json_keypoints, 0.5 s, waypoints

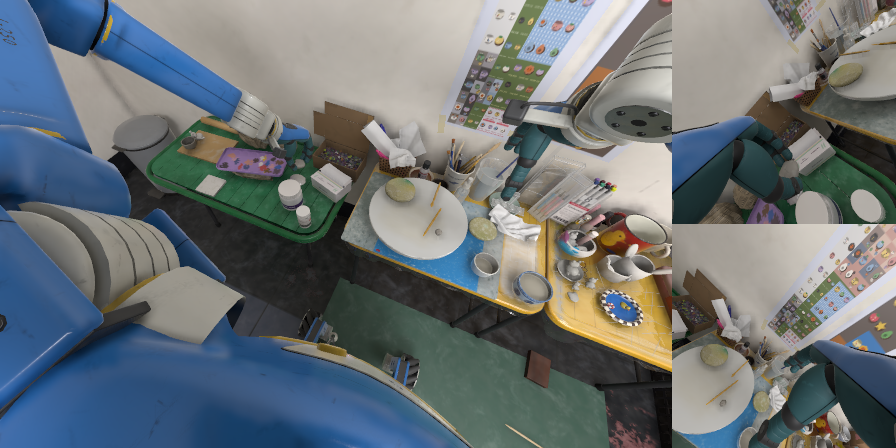R 496 -108 365, 0 0 -100, 100 0 0, 96, tips 15 -12 123, 21 106 124, 4 106 125. L 532 331 167, 0 0 -100, -97 26 0, 27, tips 15 -25 124, 21 -67 125, 4 -67 125. Base. Camera 109 29 663, 48 22 -85, 42 -91 0
{"right": {"points": [496.2, -108.1, 485.3, 438.5, -108.2, 365.2, 554.5, -108.2, 365.4], "thumb": [15.0, -12.0, 123.1], "index": [21.2, 105.6, 124.3], "middle": [4.0, 106.3, 125.3]}, "left": {"points": [532.4, 331.5, 287.3, 509.2, 337.4, 167.3, 554.8, 325.2, 167.2], "thumb": [15.1, -24.8, 124.3], "index": [21.2, -67.0, 125.3], "middle": [4.3, -67.1, 125.2]}, "base": [0.0, 0.0, 0.000]}

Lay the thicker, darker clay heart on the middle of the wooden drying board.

{"right": {"points": [496.5, -107.1, 485.1, 438.6, -107.1, 365.0, 554.6, -107.1, 365.2]}, "left": {"points": [533.5, 332.9, 285.3, 512.3, 338.3, 165.4, 553.8, 327.1, 165.2], "thumb": [15.3, -27.8, 124.7], "index": [21.2, -65.2, 125.0], "middle": [4.3, -66.2, 124.7]}, "base": [15.6, 161.1, 0.003]}
